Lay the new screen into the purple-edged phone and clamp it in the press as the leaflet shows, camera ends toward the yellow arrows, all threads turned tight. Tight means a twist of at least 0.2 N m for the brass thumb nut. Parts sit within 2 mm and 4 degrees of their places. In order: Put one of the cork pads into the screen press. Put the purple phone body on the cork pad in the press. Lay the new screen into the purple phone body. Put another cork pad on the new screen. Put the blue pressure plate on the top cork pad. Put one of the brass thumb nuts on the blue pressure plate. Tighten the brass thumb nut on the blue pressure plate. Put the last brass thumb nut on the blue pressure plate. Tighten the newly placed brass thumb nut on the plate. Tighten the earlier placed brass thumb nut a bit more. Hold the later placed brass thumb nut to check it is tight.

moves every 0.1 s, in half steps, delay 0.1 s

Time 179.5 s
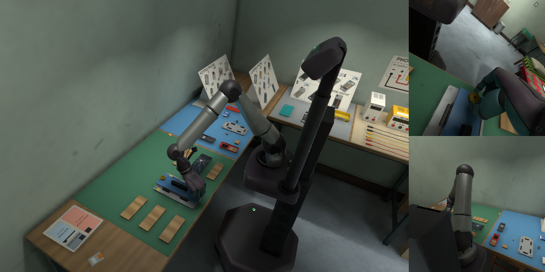C538 R504745442500600500570500428011t514527624i515563625m506543573r490541565l479539559e538634494

R500498504497626499500t503518495m500500497r500500497l501500497
R502496503497620499500t503519495i502484495m500500497r500500497l501500497e568452514
R502496503500610500500t504519495m500500497
R502498503500602500500m500500497r500500497l500500498
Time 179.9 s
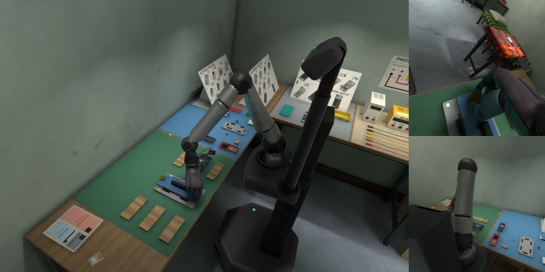C538 R504744442500600499508499400010t513528624i515562626m506544569r490541561l479539555e549627497

R502498503500594500500m500500497r500501497l500500498
R503498501500588500500
R503498501500582500500m500500497r500501498l500501498
R503498501500576500500
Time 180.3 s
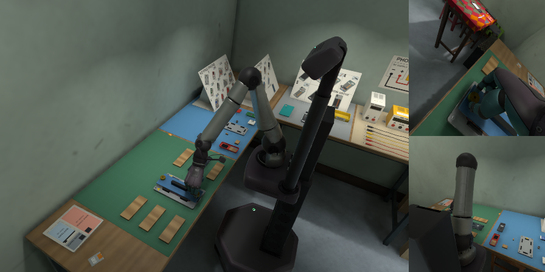C538 R504745442500600499463500407010t514528624i515563626m506544566r490541558l479539553e555623497

R503498501500566500500
R505500501500558500500m500501498r500501498l500501499
R505500501502550499500
R505498501500548500500e473540589
